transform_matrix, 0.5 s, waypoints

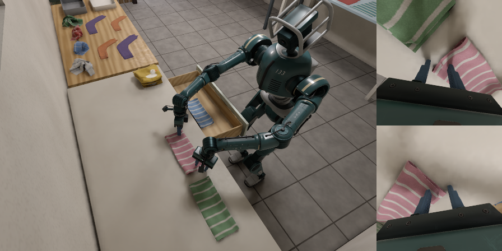R 631 -49 876, 7 11 -99, -53 -84 -13, 41. L 631 210 881, 7 -12 -99, 52 -84 14, 42. Base. Camera 949 682 1879, -29 -57 -77, -90 44 1
right matrix: 0.845 -0.530 0.071 0.631 -0.534 -0.838 0.114 -0.049 -0.001 -0.134 -0.991 0.876; gripper: 0.041
left matrix: 0.849 0.524 0.070 0.631 0.529 -0.840 -0.120 0.210 -0.004 0.139 -0.990 0.881; gripper: 0.042
base: 0.000 0.000 0.000

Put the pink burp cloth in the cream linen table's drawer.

right matrix: 0.846 -0.529 0.071 0.631 -0.534 -0.838 0.114 -0.049 -0.001 -0.134 -0.991 0.872
left matrix: 0.849 0.523 0.072 0.630 0.528 -0.841 -0.120 0.209 -0.003 0.140 -0.990 0.874
